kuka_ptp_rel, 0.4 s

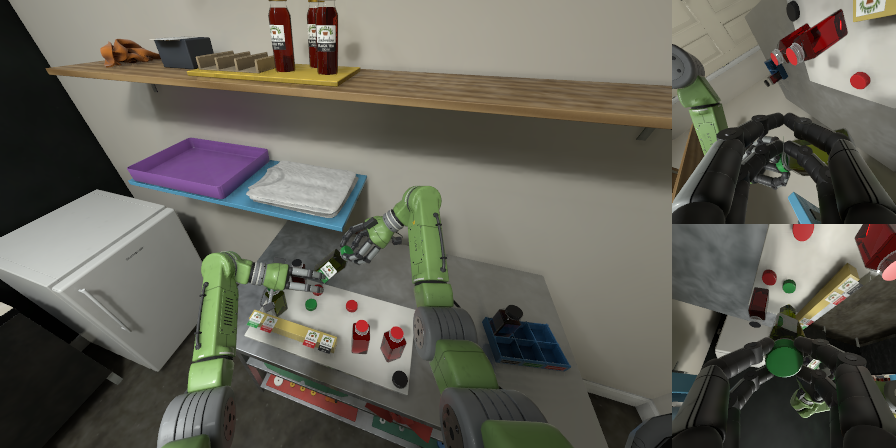R joints 4 35 23 59 107 -145 -112, 627 -57 290, 0 71 -71, -99 -10 -9, 21, tips 19 -18 146, 18 19 146, -18 20 146, -18 -20 146. L joints 9 -3 52 55 115 -125 -69, 537 33 262, 5 -94 -35, 56 32 -77, 0, tips 19 6 146, 18 -7 146, -18 -7 147, -18 7 147. Torso joints 773. Base. Camera 120 -2 830, 76 -2 -65, -3 -100 0

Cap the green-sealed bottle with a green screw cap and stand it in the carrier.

R: PTP_REL {A1 -0.08, A2 -1.27, A3 2.06, A4 -0.76, A5 -1.03, A6 0.89, A7 8.48}
R: GRIP(6.0)
L: PTP_REL {A1 -0.79, A2 3.37, A3 -3.08, A4 -2.61, A5 -0.79, A6 2.58, A7 -3.10}
